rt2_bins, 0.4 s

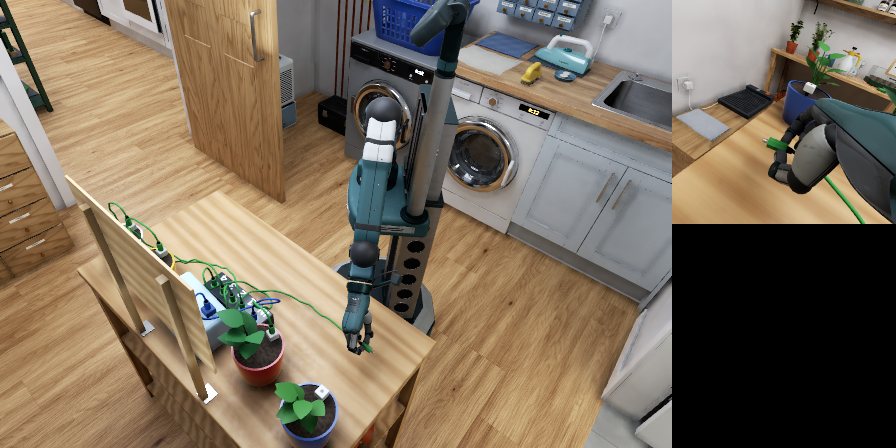R 96 659 71, -28 35 -89, 51 84 17, 3, tips 17 33 107, 19 58 108, 7 43 68. Base. Camera 171 1245 1038, 1 -73 -69, -100 -6 4

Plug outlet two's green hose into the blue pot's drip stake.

0 136 141 155 126 82 163 255 128 128 128 128 128 128 128 128 126 128 128 128
